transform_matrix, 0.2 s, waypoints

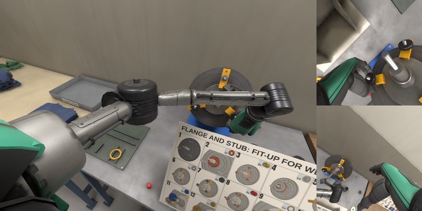R 474 -151 594, 0 0 -100, 100 0 0, 96, tips 15 -12 123, 21 106 124, 4 106 125, -13 107 122, -28 104 102. L 560 -69 178, 87 1 -50, 49 -17 85, 31, tips 18 -23 124, 24 -69 125, 6 -71 125, -10 -40 62, -21 -39 56. Base. Head 26 39. Camera 89 37 565, 68 33 -65, 43 -90 -1
right matrix: 0.000 1.000 -0.001 0.474 1.000 0.000 0.000 -0.151 0.000 -0.001 -1.000 0.594; gripper: 0.096; thumb: 0.015 -0.012 0.123; index: 0.021 0.106 0.124; middle: 0.004 0.106 0.125; ring: -0.013 0.107 0.122; little: -0.028 0.104 0.102
left matrix: 0.082 0.491 0.867 0.560 0.985 -0.173 0.005 -0.069 0.153 0.854 -0.498 0.178; gripper: 0.031; thumb: 0.018 -0.023 0.124; index: 0.024 -0.069 0.125; middle: 0.006 -0.071 0.125; ring: -0.010 -0.040 0.062; little: -0.021 -0.039 0.056
base: 0.000 0.000 0.000
head: 0.447 0.684

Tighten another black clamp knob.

right matrix: 0.000 1.000 -0.001 0.474 1.000 0.000 0.001 -0.151 0.001 -0.001 -1.000 0.594
left matrix: 0.312 0.393 0.865 0.560 0.776 -0.631 0.007 -0.070 0.548 0.669 -0.502 0.177; gripper: 0.016; thumb: 0.017 -0.048 0.117; index: 0.022 -0.059 0.123; middle: 0.006 -0.058 0.121; ring: -0.010 -0.040 0.059; little: -0.020 -0.040 0.055
